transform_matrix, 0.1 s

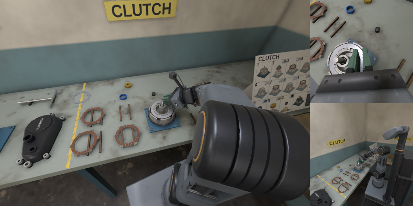R 401 -92 87, 67 42 -61, 58 -82 7, 11. Base. Head -23 46. Camera 14 135 521, 64 -28 -72, -39 -92 0
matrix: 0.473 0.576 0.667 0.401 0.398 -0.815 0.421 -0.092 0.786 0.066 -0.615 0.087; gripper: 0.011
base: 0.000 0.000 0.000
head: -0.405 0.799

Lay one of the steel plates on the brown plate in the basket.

matrix: 0.473 0.576 0.667 0.401 0.397 -0.815 0.422 -0.091 0.786 0.065 -0.615 0.087; gripper: 0.023
